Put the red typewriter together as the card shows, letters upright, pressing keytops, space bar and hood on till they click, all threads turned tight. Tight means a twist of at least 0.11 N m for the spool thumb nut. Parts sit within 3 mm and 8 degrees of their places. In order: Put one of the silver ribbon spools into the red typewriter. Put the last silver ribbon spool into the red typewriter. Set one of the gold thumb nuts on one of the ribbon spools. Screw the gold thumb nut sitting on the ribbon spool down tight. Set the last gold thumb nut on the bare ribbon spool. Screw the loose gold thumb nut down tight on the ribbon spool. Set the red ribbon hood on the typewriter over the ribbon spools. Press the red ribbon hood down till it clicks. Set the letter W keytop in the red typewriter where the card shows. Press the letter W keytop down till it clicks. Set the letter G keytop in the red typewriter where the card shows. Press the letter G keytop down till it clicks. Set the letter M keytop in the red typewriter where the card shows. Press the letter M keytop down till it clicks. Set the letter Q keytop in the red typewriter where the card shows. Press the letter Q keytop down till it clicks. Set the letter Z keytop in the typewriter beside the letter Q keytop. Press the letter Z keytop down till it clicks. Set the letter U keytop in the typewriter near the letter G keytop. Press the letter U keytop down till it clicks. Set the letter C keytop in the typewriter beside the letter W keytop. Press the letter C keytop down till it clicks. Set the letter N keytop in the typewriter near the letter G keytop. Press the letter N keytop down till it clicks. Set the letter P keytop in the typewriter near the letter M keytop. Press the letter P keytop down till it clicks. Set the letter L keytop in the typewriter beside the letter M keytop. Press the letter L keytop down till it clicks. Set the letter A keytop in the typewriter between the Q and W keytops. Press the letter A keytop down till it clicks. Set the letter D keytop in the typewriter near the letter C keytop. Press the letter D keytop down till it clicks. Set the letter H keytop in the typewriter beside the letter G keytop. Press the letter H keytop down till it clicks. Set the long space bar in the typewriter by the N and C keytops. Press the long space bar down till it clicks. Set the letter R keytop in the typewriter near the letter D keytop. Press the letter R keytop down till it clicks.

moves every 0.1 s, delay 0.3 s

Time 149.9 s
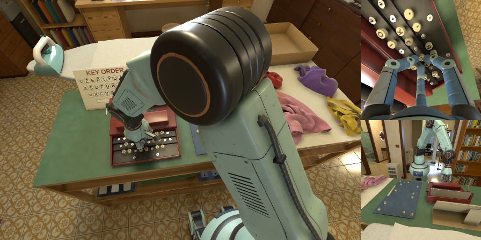C556 R459654327498599510419505442011t500488647i512506647m488507647e508529286 E492556

R500503500502498500500t500505500i494497500m505498500
R500506499i496498499m505498500
R500508499t500504498i495497497m503498498
R500511500t500506497i494496497m505497497
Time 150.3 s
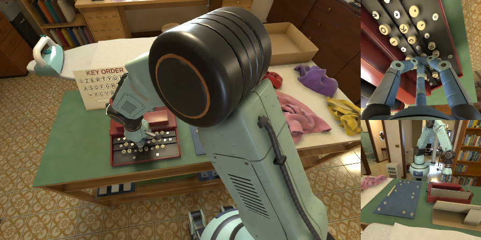C556 R458655328498599514422507438001t500493648i507504648m492505647e508529285 E492556

R500513501m506497497
R500514501i494496498m506497497
Rt500511495i490494496m511494494
R499514502t500515492i485492492m516492490
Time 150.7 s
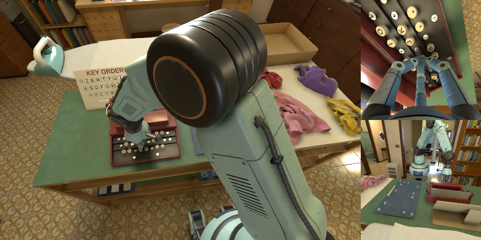C556 R458656327498599514422507438000t500493648i505503646m492504647e507530286 E492556

hold
Rm516492490
R500512502
R500508502t500508495i493495496m510495493
R501501502499502500500t500496498i505502500m499501498
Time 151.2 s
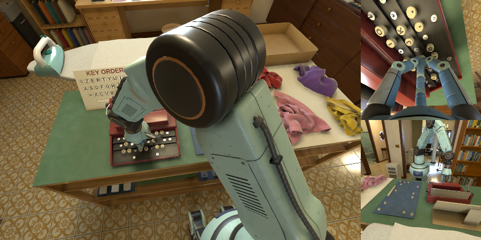C556 R458656327498599514422507438000t500493648i503503645m492504647e507530286 E492556

R508489503499510501500t500488499i513506501m491506499
R518478503499521503500t500488499i513506501m491506500
R536480503498531504500t500491500
R553489504497538504500
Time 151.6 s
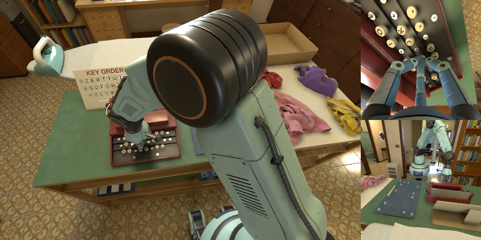C556 R459655327498599513420507440001t500491646i506504645m491504646e509528285 E492556

R560495506497541504500
R563498506497543504500
R563500506497543503500
R563500506497543503500
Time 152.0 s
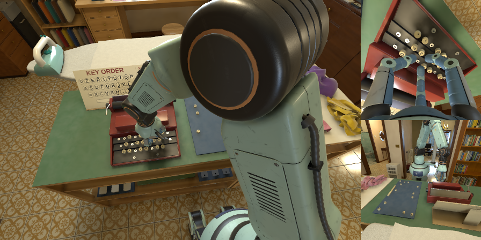C556 R477649329498599511401500486023t500480646i517509646m483510647e522521283 E492556

R563500506497543503500
R564500506497544502500
R562500506497543501500
R563500506497543501500
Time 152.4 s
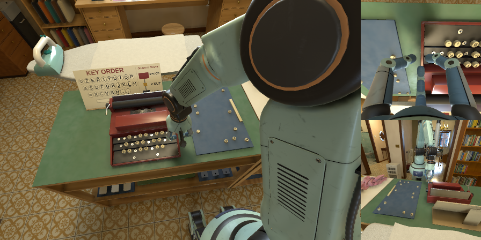C556 R505648332498600508414494550023t500480646i517510646m483510647e535516283 E492556

R563501506498543500500
R563501506498543500500
R561504506497541500500
R557510506497540500500
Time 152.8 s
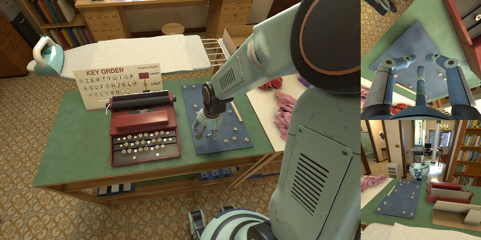C556 R533648335498600504463495593023t500480646i517510646m483510647e546515283 E492556

R541520505498535499500
R524527503499527498500
R510524501499517499500
R503515500500508499500
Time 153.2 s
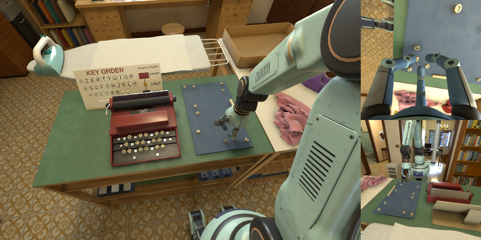C556 R558652338499600501524499597023t500480646i517510646m483510647e554518289 E492556

R500508500500503499500
hold
hold
hold
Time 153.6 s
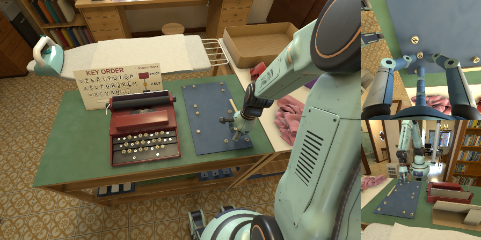C556 R563660338500600500546500589023t500480646i517510646m483510647e556523295 E492556

R500505499
R501511499
R501513499500501500500
R500511499
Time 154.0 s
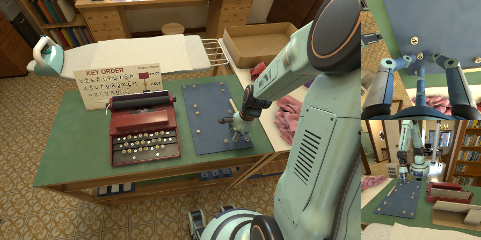C556 R562661338500600500546500589023t500480646i517510646m483510647e556523296 E492556

R500508499
R500506499
hold
R500501500
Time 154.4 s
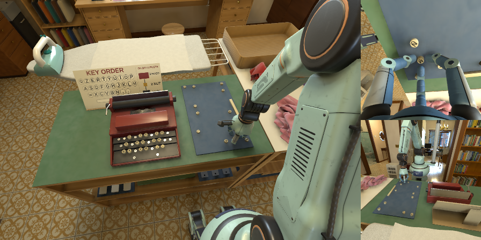C556 R563666337500600500547500589023t500480646i517510646m483510647e556526300 E492556

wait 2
R500501500
hold
R500501500500501500500
hold
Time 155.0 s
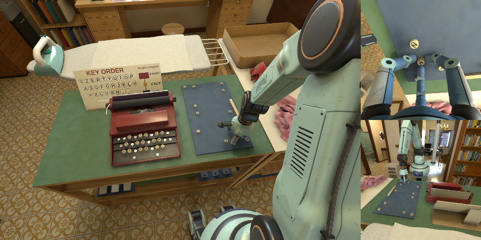C556 R563667337500600500546500589023t500480646i517510646m483510647e556527300 E492556

hold
hold
Ri500501501
hold
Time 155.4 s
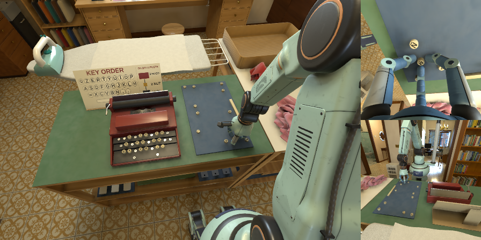C556 R563667338500600500547500588023t500480646i517509646m483510646e556527300 E492556

Rt500504501i497499501m503498501
R500500500i496498500m504498500
R500500500500499500500t500505500i496498500m505498500
Rt500506500i495497500m505497500
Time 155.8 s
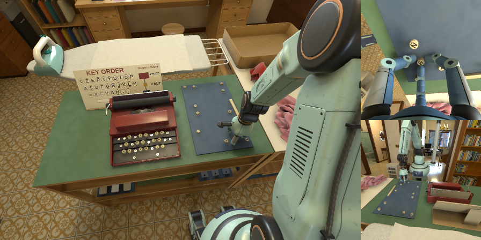C556 R563667338500600500547500588022t500481646i517509647m483509647e556527300 E492556

R500500500500501500500t500506500i496498500m505497500
Rt500501499i498499499m502499499
R500501500t500501498i498499498m502498498
hold
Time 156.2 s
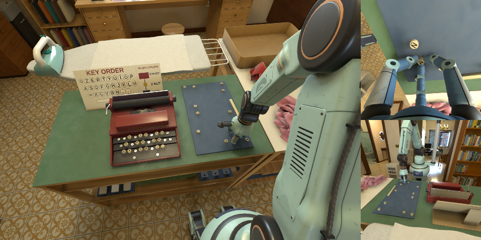C556 R563667338500600500547500588013t500486648i513507648m488508648e556526300 E492556

hold
Rm502499499
hold
hold
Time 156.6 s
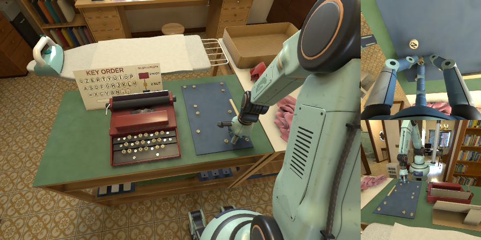C556 R563667337500600500547500588013t500485646i513507646m488507647e556526300 E492556

R500497500
R500493500500499500500
R500487500500497500500
R498480500500495500500
R493474499501493501500
R487471499501490501500
